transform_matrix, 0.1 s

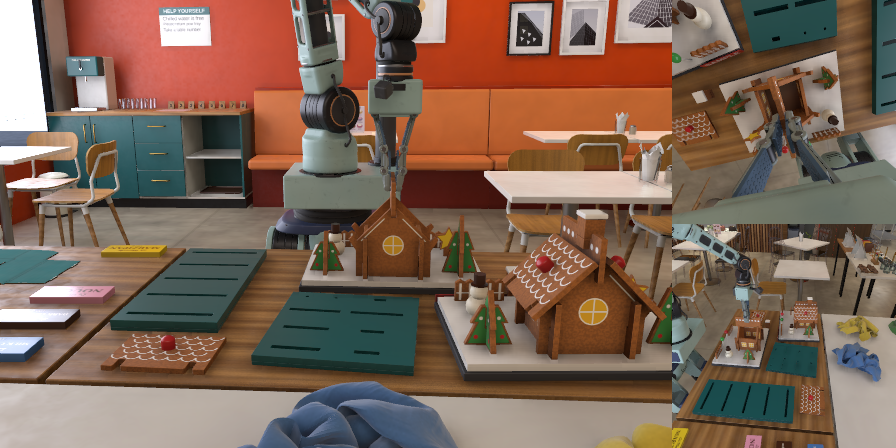R 347 137 194, -1 -1 -100, -2 -100 1, 7. Base. Camera 1453 90 382, -97 -5 -24, -5 100 -1
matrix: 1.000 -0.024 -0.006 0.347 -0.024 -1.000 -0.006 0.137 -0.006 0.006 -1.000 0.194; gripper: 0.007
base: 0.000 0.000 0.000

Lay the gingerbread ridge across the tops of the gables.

matrix: 1.000 -0.024 -0.004 0.348 -0.024 -1.000 -0.005 0.137 -0.004 0.005 -1.000 0.181; gripper: 0.000
